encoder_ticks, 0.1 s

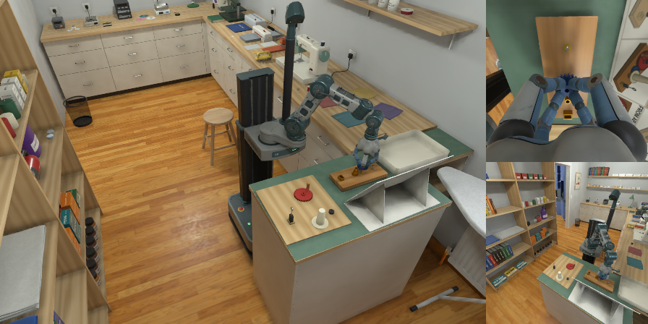R joints -29 -5 17 101 -1 62 82, 516 302 978, 0 1 -100, 69 -73 -1, 17, tips 0 -17 158, 17 0 157, 0 19 158, -19 0 157. Torso joints 588. Base. Camera 1497 -742 2070, -72 28 -63, 39 92 -3
1713,1986,2242,3192,2038,2758,2984,17,0,-17,158,17,0,157,0,19,158,-19,0,157,588,0,0,2048

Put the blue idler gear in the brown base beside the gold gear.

1715,1986,2242,3196,2038,2753,2983,2,0,-6,153,3,0,150,0,3,150,-5,0,150,588,0,0,2048
